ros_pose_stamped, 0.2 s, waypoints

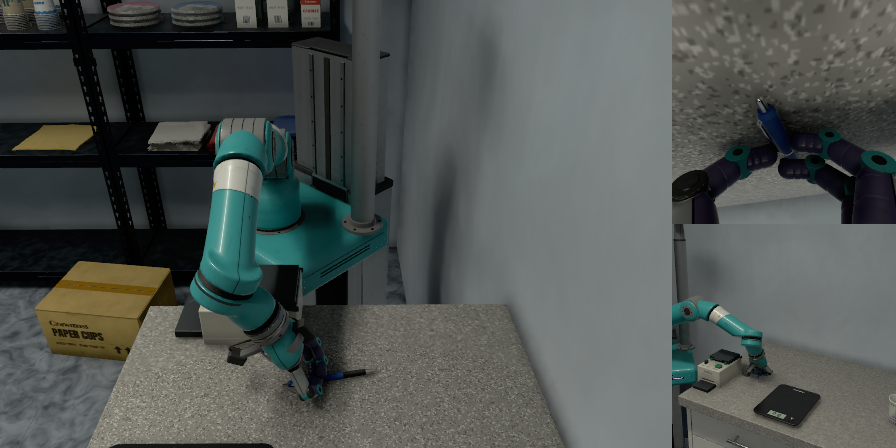R 330 442 4, -41 29 -87, -70 -71 9, 4, tips 0 -12 108, 10 11 109, -10 2 105. Camera 704 853 612, -60 -60 -52, -71 71 -1
pose: {position: {x: 0.3297, y: 0.4415, z: 0.0045}, orientation: {x: -0.890, y: 0.374, z: 0.252, w: 0.058}}
gripper: {position: 0.0037}
thumb: {thumb_x: 0.0000, thumb_y: -0.0119, thumb_z: 0.1075}
index: {index_x: 0.0097, index_y: 0.0106, index_z: 0.1088}
middle: {middle_x: -0.0097, middle_y: 0.0019, middle_z: 0.1053}

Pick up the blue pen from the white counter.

pose: {position: {x: 0.3299, y: 0.4415, z: 0.0064}, orientation: {x: -0.890, y: 0.376, z: 0.252, w: 0.058}}
gripper: {position: 0.0291}
thumb: {thumb_x: 0.0000, thumb_y: -0.0248, thumb_z: 0.1085}
index: {index_x: 0.0097, index_y: 0.0236, index_z: 0.1098}
middle: {middle_x: -0.0097, middle_y: 0.0169, middle_z: 0.1082}
